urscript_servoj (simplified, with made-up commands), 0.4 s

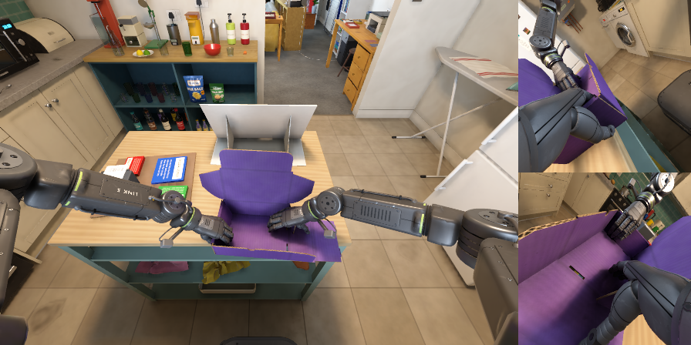R joints 60 44 -94 94 96 -37 -50, 449 -97 865, 2 2 -100, 7 100 2, 81, tips 13 -23 96, 18 102 97, 3 102 98, -11 103 94, -24 98 78. L joints 94 40 -142 103 -27 17 87, 404 131 881, 0 -4 -100, 4 100 -4, 25, tips 14 -32 104, 18 -69 105, 3 -70 105, -10 -72 102, -23 -78 91. Torso joints 822. Base. Head 0 47. Camera 130 1 1493, 68 0 -73, 0 -100 0
right: servoj([1.0544, 0.7647, -1.6439, 1.6332, 1.6753, -0.6413, -0.8811])
right: rq_move(0)
right: set_thumb([0.013, -0.023, 0.096])
right: set_index([0.018, 0.102, 0.097])
right: set_middle([0.003, 0.102, 0.098])
right: set_ring([-0.011, 0.103, 0.094])
right: set_little([-0.024, 0.098, 0.078])
left: servoj([1.6368, 0.6978, -2.4756, 1.7911, -0.4778, 0.3005, 1.5178])
left: rq_move(175)
left: set_thumb([0.014, -0.032, 0.104])
left: set_index([0.018, -0.069, 0.105])
left: set_middle([0.003, -0.070, 0.105])
left: set_ring([-0.010, -0.072, 0.102])
left: set_little([-0.023, -0.078, 0.091])
set_torso([0.822])
set_base([0.000, 0.000, 0.0000])
set_head([0.0009, 0.8191])

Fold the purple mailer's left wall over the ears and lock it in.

right: servoj([1.0466, 0.7471, -1.6502, 1.6016, 1.6850, -0.6559, -0.8935])
right: set_thumb([0.014, -0.022, 0.097])
right: set_index([0.018, 0.102, 0.096])
right: set_middle([0.005, 0.096, 0.101])
right: set_little([-0.024, 0.099, 0.076])
left: servoj([1.6320, 0.6924, -2.4736, 1.7843, -0.4765, 0.3015, 1.5179])
left: rq_move(161)
left: set_thumb([0.014, -0.030, 0.104])
left: set_index([0.018, -0.070, 0.105])
left: set_middle([0.003, -0.073, 0.105])
left: set_ring([-0.010, -0.073, 0.102])
left: set_little([-0.024, -0.079, 0.090])
set_torso([0.821])
set_base([0.000, 0.000, -0.0001])
